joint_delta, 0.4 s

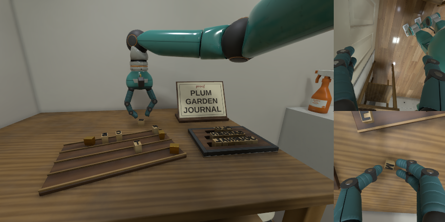R joints 77 63 -47 74 79 -94 -36, 583 -358 53, 1 0 -100, 49 87 1, 26, tips 0 -22 146, 12 21 146, -12 21 146. L joints -42 95 105 140 -47 108 -64, 194 339 275, 1 1 -100, -50 -87 -1, 126, tips 0 75 145, 12 -74 147, -12 -74 147. Torso joints 436. Base. Head -46 16. Camera 169 -67 201, 67 -69 -27, -72 -70 0

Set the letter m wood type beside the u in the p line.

R495496498497496507497499t500500500i500499500m500500500
